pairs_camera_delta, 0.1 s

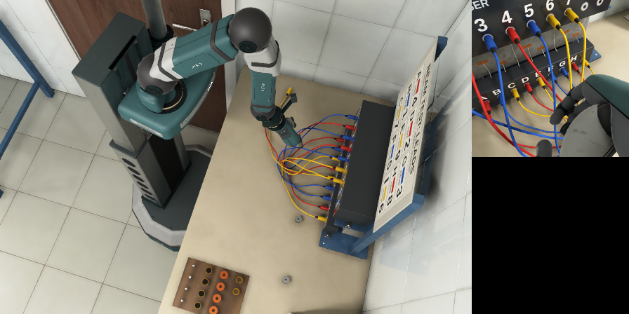R 207 -90 1529, 34 -21 92, 38 92 7, 13, tips 17 27 106, 17 67 108, 7 43 74. Base. Camera 2420, -1 -38 -93

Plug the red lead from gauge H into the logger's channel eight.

position x=-23 y=-32 z=+52 rotation rx=-4.5 ry=-0.7 rz=-13.7 grip=+1 thumb thumb_x=+0 thumb_y=-1 thumb_z=+1 index index_x=+0 index_y=+0 index_z=-1 middle middle_x=+0 middle_y=+0 middle_z=-1
